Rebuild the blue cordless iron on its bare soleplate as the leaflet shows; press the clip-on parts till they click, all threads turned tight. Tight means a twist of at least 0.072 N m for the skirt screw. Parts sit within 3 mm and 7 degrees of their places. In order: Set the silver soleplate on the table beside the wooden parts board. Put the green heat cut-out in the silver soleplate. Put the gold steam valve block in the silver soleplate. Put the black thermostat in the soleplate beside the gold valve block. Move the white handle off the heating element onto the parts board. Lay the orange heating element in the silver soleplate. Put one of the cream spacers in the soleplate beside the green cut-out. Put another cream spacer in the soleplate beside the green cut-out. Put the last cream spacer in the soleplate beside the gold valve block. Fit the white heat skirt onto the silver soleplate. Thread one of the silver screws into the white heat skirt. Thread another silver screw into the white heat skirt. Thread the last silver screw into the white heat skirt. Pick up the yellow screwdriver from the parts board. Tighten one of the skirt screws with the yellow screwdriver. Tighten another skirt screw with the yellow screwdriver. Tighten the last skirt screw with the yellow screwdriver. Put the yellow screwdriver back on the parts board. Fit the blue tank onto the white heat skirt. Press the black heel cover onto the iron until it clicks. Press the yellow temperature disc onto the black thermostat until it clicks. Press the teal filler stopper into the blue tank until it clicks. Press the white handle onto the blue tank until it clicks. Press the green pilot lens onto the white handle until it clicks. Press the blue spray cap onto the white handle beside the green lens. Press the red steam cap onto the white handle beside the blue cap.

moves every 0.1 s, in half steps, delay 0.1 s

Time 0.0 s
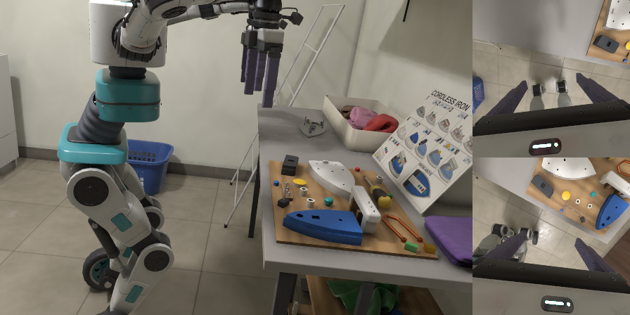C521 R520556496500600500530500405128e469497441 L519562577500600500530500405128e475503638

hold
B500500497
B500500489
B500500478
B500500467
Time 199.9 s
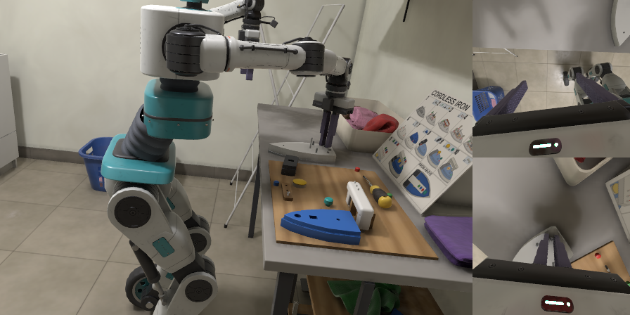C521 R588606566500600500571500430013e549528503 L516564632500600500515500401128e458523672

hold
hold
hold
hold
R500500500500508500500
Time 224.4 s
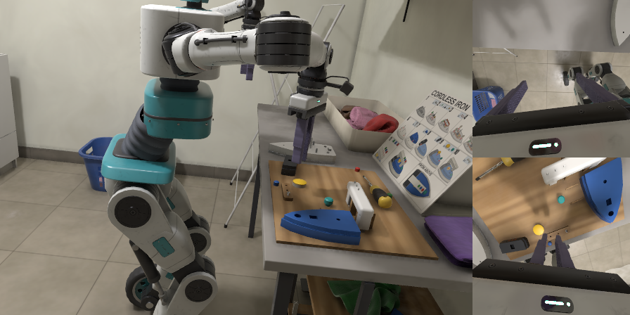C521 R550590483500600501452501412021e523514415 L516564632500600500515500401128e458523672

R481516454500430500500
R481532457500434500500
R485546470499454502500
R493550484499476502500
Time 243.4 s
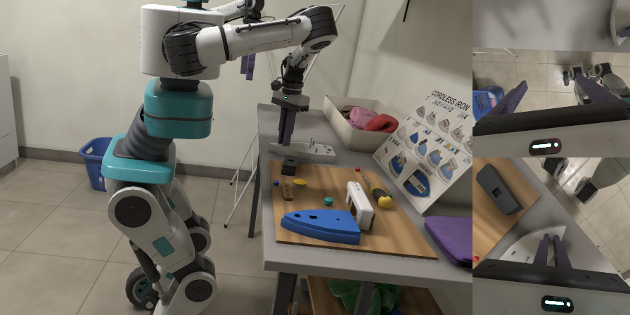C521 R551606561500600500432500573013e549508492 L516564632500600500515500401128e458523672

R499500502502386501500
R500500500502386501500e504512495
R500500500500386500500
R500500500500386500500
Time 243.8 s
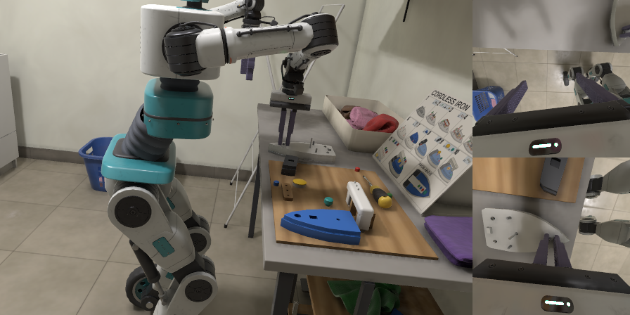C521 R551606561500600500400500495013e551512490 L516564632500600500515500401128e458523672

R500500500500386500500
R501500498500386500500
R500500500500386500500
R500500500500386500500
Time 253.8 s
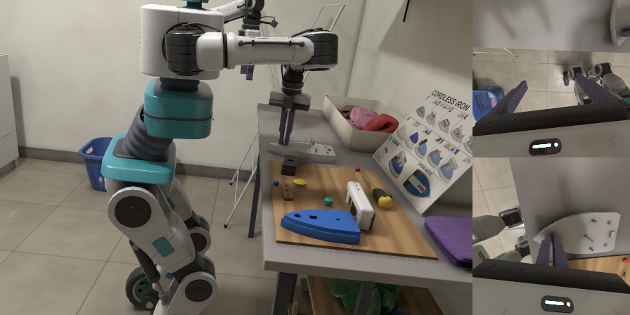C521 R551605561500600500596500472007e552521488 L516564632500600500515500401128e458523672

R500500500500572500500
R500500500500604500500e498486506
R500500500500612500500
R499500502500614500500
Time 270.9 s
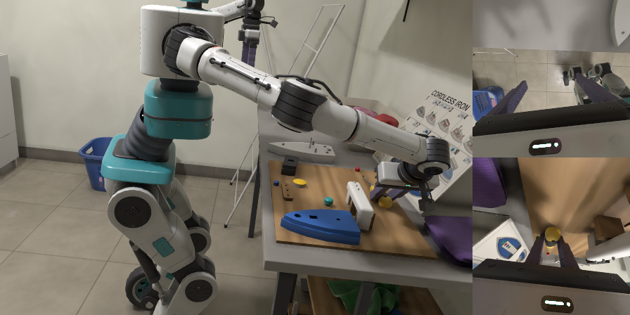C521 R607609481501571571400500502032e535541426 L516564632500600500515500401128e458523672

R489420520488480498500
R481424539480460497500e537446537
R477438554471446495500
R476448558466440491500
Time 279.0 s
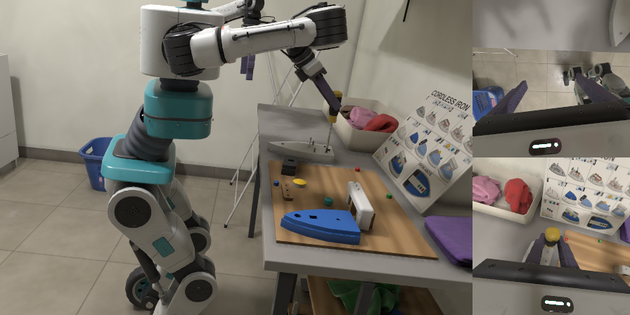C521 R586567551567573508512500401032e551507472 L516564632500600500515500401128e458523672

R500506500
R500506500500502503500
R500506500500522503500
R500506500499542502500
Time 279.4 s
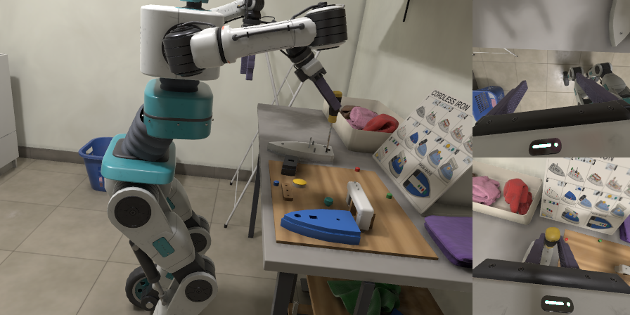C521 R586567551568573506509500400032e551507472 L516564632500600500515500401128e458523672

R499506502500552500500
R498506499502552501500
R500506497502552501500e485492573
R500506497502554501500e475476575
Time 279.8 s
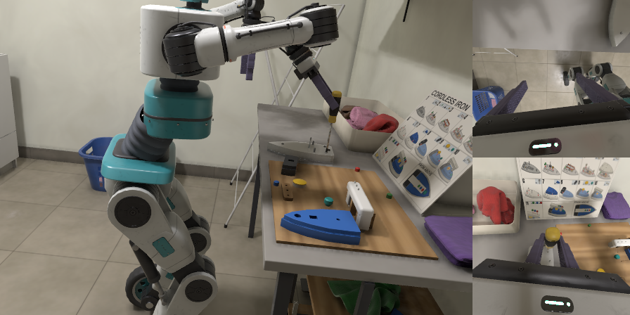C521 R586567551565573480471500404032e550508488 L516564632500600500515500401128e458523672

R498506499502554501500e470476576
R498506499500550500500e468484569
R498506499501530498500
R498506499503512500500
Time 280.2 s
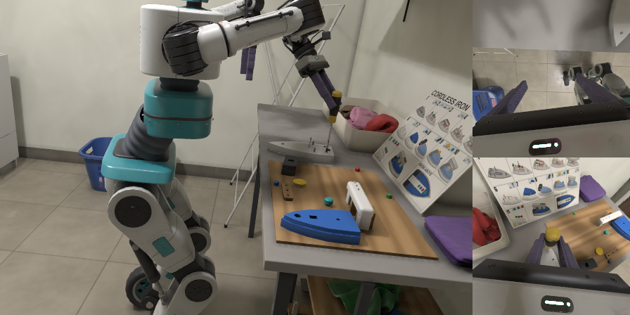C521 R586567551554573458439499421032e544503505 L516564632500600500515500401128e458523672

hold
R500506500502502501500
hold
R500506500502514501500
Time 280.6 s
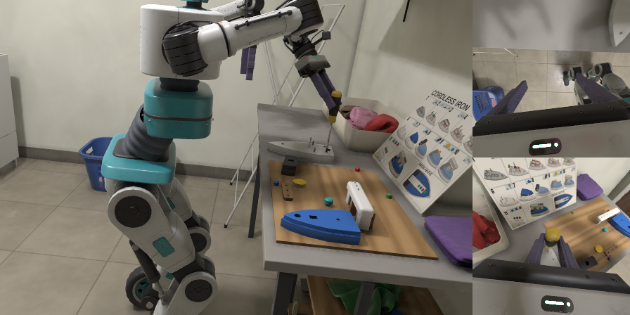C521 R586567551553573457437500422032e543503506 L516564632500600500515500401128e458523672

R500506500502524501500
R499506502502518501500
hold
R498506499
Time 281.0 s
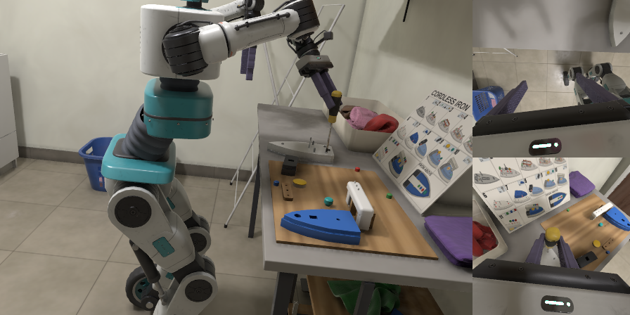C521 R586567551548573451429500430032e542505510 L516564632500600500515500401128e458523672

hold
R500506500502500501500
R500504500502492501500
R500502500502486501500
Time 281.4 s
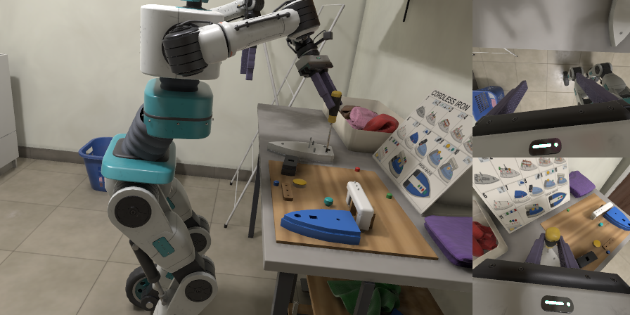C521 R586567551548573452429500429032e542505510 L516564632500600500515500401128e458523672

R502498501502488501500
R502494501
R499486502
R499482502
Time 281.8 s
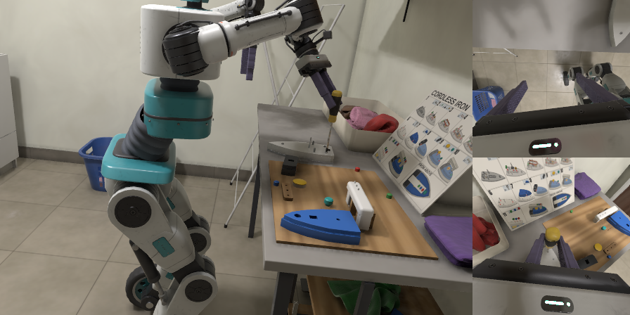C521 R586566551551574456435500424032e543503507 L516564632500600500515500401128e458523672

R500488500
hold
hold
R501482498500488500500
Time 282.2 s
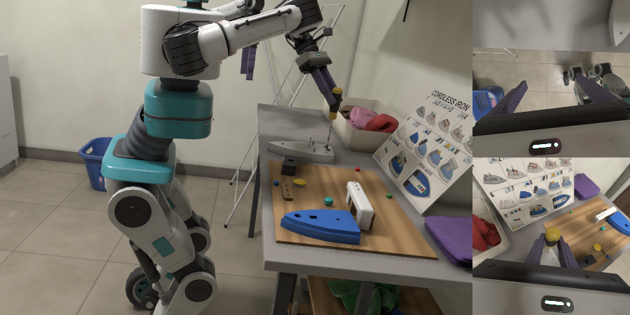C521 R586564551551574456435501424032e542502507 L516564632500600500515500401128e458523672

R503470500500474500500
R507478501499456502500
R510492500499440502500
R507500501500434500500
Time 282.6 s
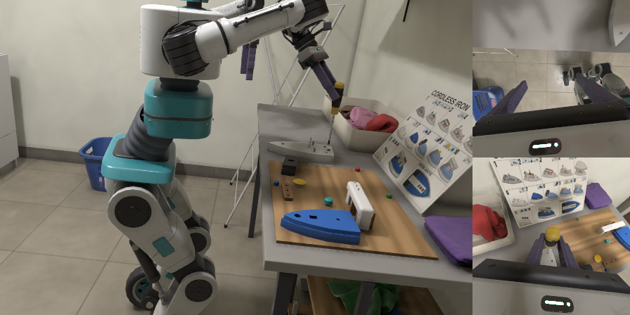C521 R587560551559574467451500413032e543497499 L516564632500600500515500401128e458523672

R504500501500432500500
R502500504499432502500
R500500503499432502500
R500500503500432500500
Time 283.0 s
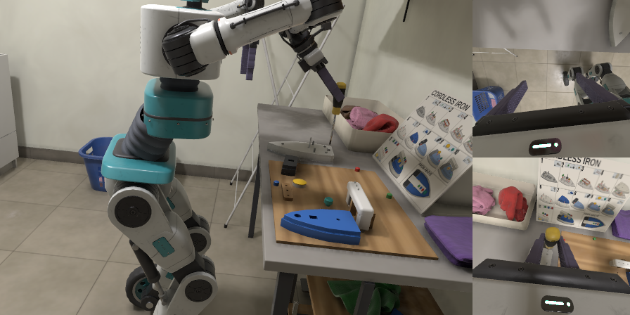C521 R588560552567574505507500400032e546495478 L516564632500600500515500401128e458523672

R499500502500432500500
R496500502499430502500
R494502501499430502500
R493502499500432500500e482530421
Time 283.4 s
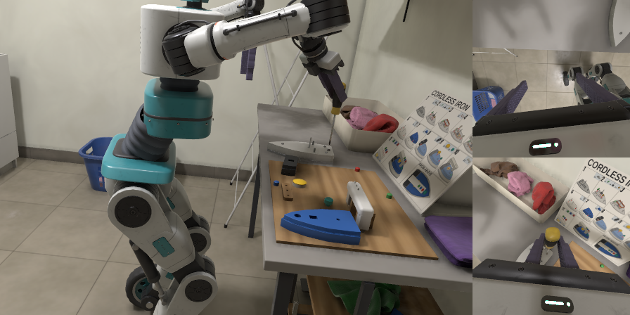C521 R587560552558574534551500414032e545500454 L516564632500600500515500401128e458523672

R493502499500436500500
R496508499500448500500
R497516497501464498500
R498514499501482498500
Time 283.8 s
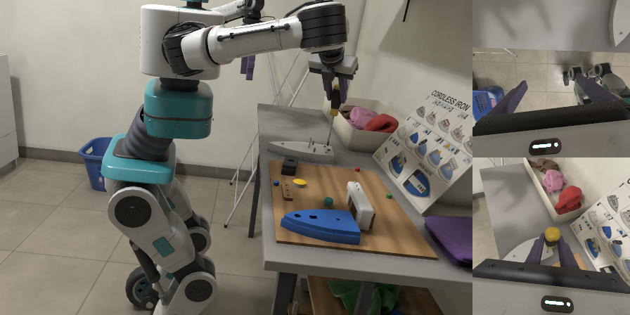C521 R586562552534574558586501449032e542507441 L516564632500600500515500401128e458523672

hold
hold
hold
R499510502500498500500
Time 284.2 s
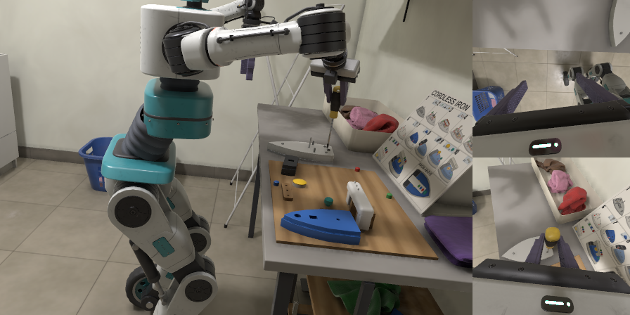C521 R586563551532574560588500453032e542509439 L516564632500600500515500401128e458523672

R499522502
R500522500
R500516500
R500508500
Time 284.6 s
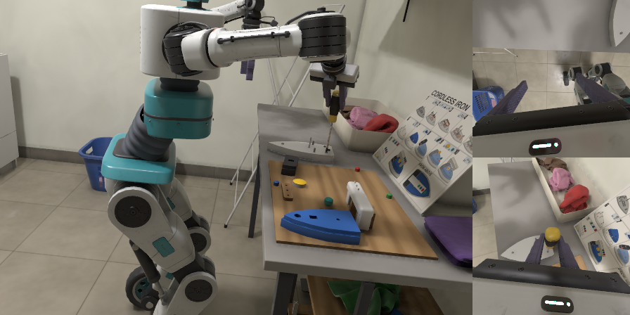C521 R586567552531574560589500454032e543511439 L516564632500600500515500401128e458523672

hold
R500506500
hold
R500506500499504502500
R500508500499524502500
R500508500499546502500
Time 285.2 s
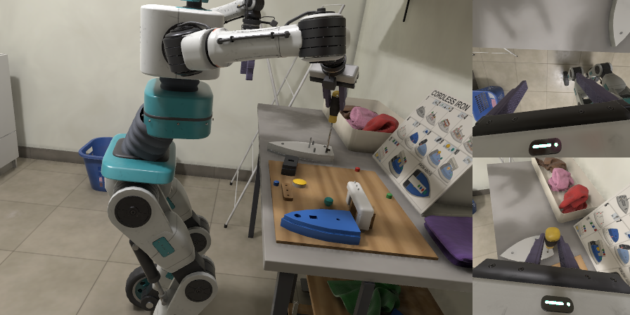C521 R586567552532573560588500453032e543511440 L516564632500600500515500401128e458523672

R500508500499556502500
R500504500499554502500
R501504498500534500500
hold
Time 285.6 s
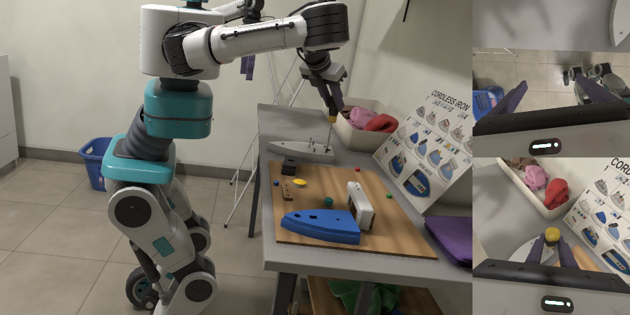C521 R586567552552574544565499424032e545506448 L516564632500600500515500401128e458523672

R501504498
hold
R500504500500500503500
R500504500500492503500
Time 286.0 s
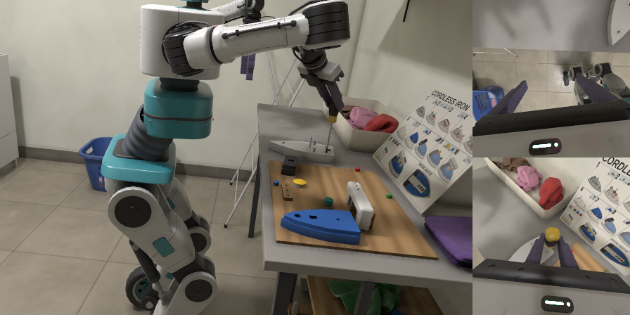C521 R586567552554573541561500421032e546505450 L516564632500600500515500401128e458523672

R500502500500486500500
R498498499500488500500
R500492500
R500486500e494482501
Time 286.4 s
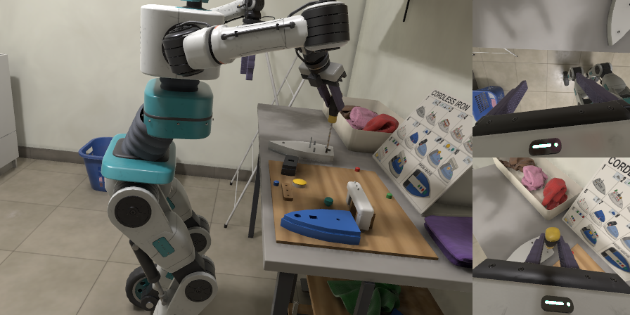C521 R586567552551573545567500426032e545506447 L516564632500600500515500401128e458523672

R500482500e494482501
R500488500
hold
hold
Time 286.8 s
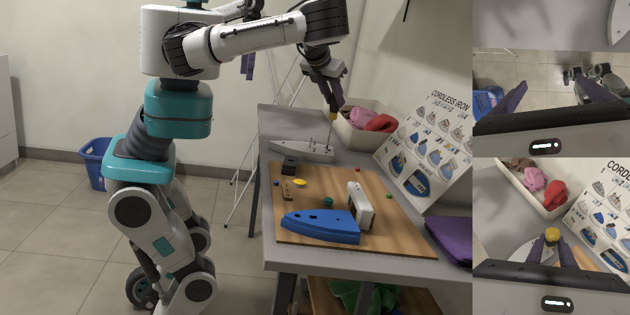C521 R586564552550574545567500426032e544504447 L516564632500600500515500401128e458523672

hold
R500470500
R496444502500502500500
R473444511500508500500
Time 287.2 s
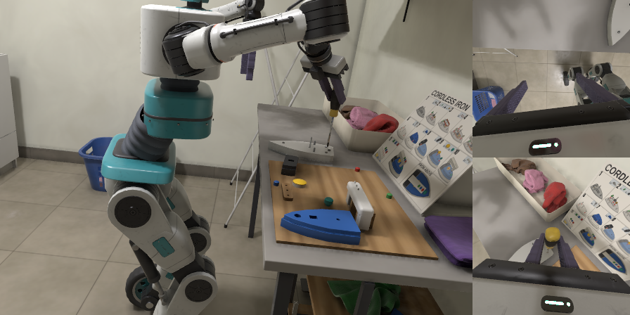C521 R586560552550573545567500426032e544503447 L516564632500600500515500401128e458523672

R446460523500514500500
R424478534500520500500
R413492538500522500500
R410500538500524500500e494452593
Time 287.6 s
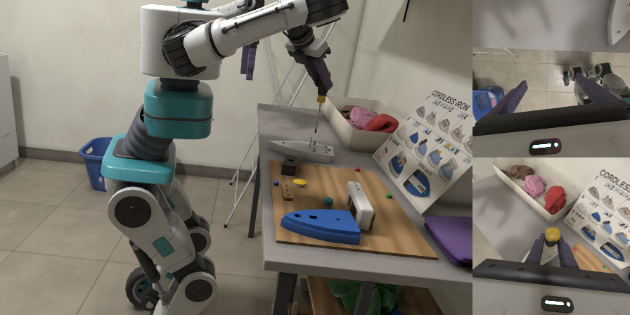C521 R573553557555574539557500418032e543495454 L516564632500600500515500401128e458523672

R411504537500522500500
R421518531500520500500
R437532527502516501500
R465544515502508501500
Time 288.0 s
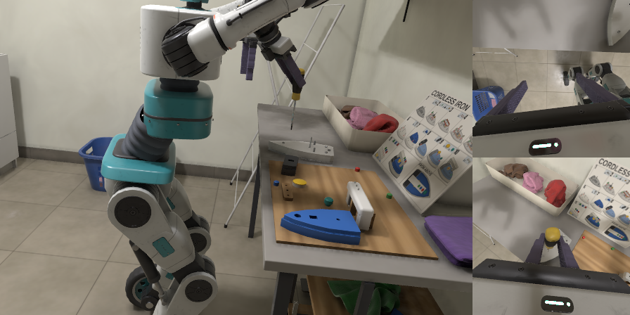C521 R557554564561573530545499411032e541486476 L516564632500600500515500401128e458523672

R489548504
R500532500
hold
R498500499499500502500
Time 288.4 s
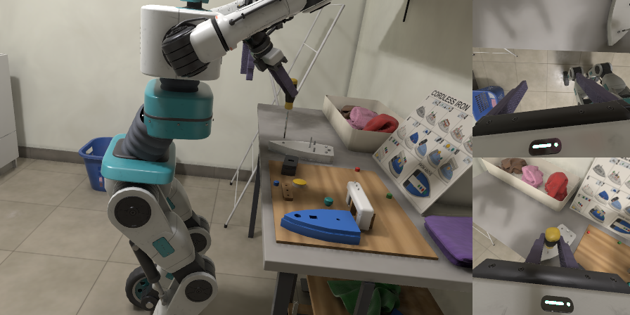C521 R552563566562573528541500409032e542488484 L516564632500600500515500401128e458523672

hold
hold
hold
hold
R502510501
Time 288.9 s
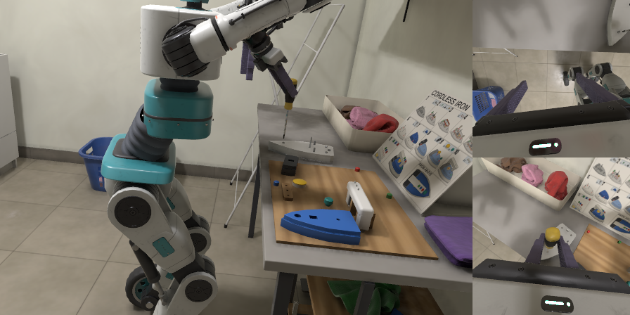C521 R552563566561574528541500409032e542488483 L516564632500600500515500401128e458523672

R502522501
R502524501
R500516500
R500508500
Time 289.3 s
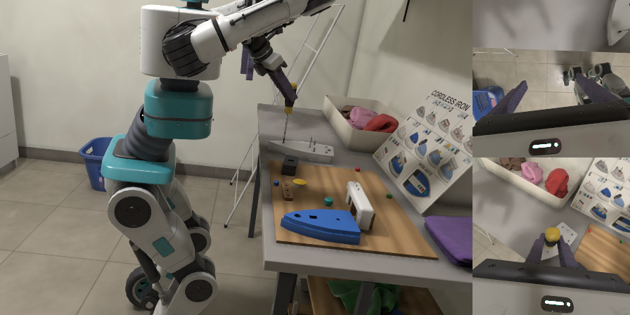C521 R552567566561574528541500409032e543490485 L516564632500600500515500401128e458523672

R498506499500500500500
hold
R500506500
hold
Re508514499
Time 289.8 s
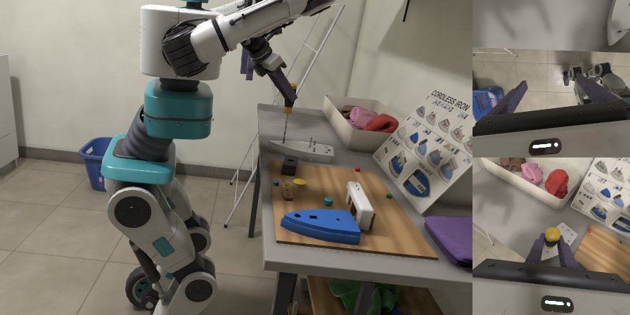C521 R552567566562573528541500409032e543490485 L516564632500600500515500401128e458523672

Re518532497
Re520540498
R500506500502512501500
R501506498502532501500
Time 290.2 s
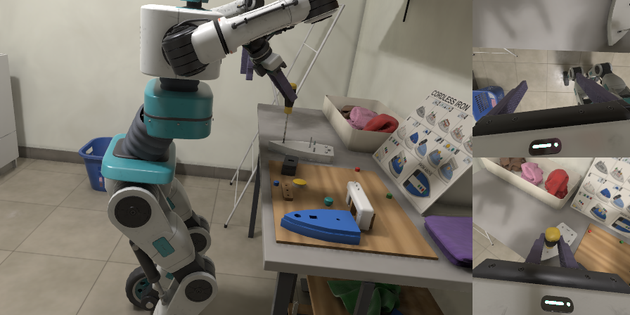C521 R552567566562573528541500409032e546495485 L516564632500600500515500401128e458523672

R500506500499542502500
R500506500499544502500
R500506497502546501500
R500506497502546501500
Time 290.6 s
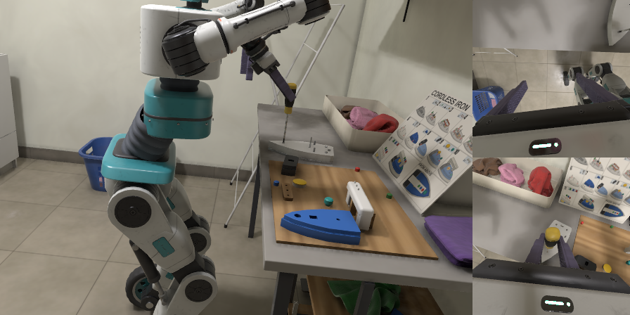C521 R552567566567573509514499401032e543495497 L516564632500600500515500401128e458523672

R498504499502546501500
R500504500502546501500
R498504499502532501500e490518535
R498504499502514501500
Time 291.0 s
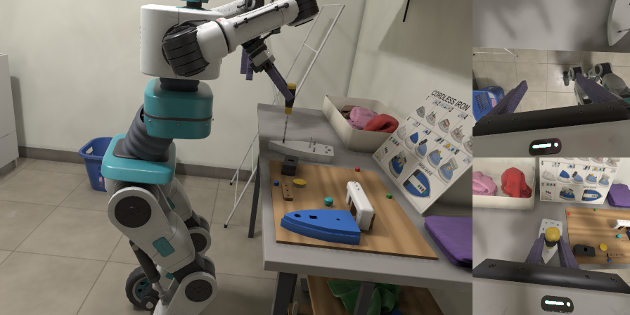C521 R552567565567573489484500401032e539497510 L516564632500600500515500401128e458523672

R498504499502504501500
hold
hold
R499504502502496501500
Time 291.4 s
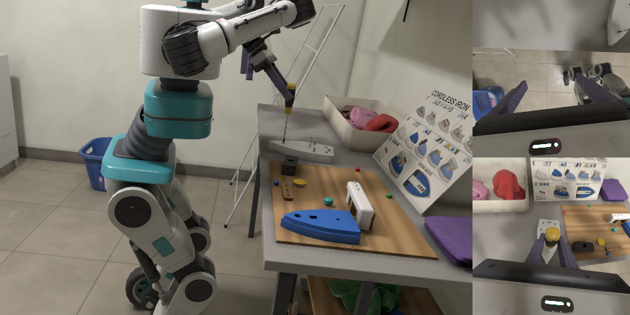C521 R552567565566573482474500404032e538499511 L516564632500600500515500401128e458523672

R500502503502488501500e497476485
R502500501500486503500
R502494501
R499488502
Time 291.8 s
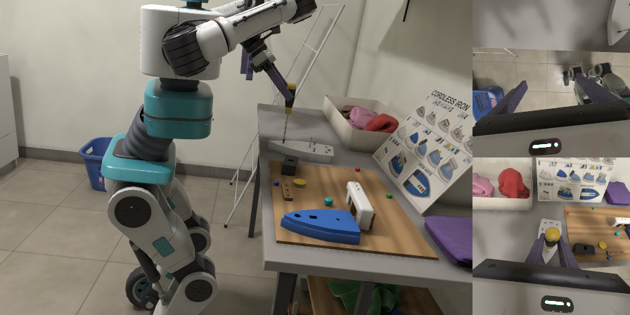C521 R552567565567573487481500402032e538496510 L516564632500600500515500401128e458523672

R499482502
R500486500
R501494498
hold
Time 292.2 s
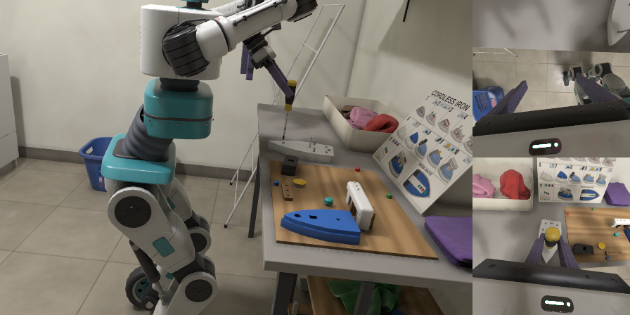C521 R552564566566574487481500402032e538494509 L516564632500600500515500401128e458523672

hold
R500496500500498500500
R502486501500486500500
R503476503500470500500
R505482504500452500500
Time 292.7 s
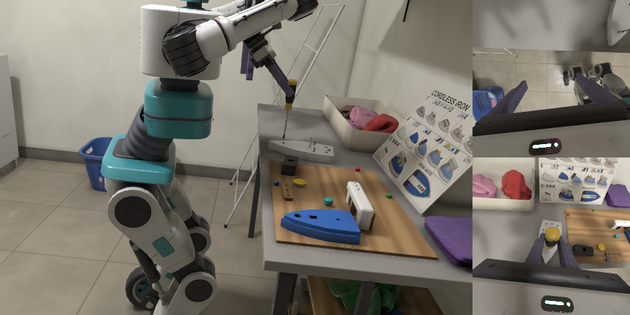C521 R552563566567574490485500401032e538493507 L516564632500600500515500401128e458523672

R505494504500438500500
R502500504500432500500
R502500504500430500500
R500500503500430500500
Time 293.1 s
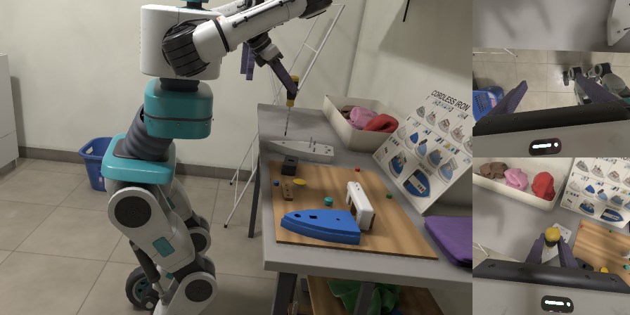C521 R553561567565574520529500404032e544492489 L516564632500600500515500401128e458523672

R499500502499430502500e513526382
R496500502499430502500
R494502501500430500500
R496502499500432500500
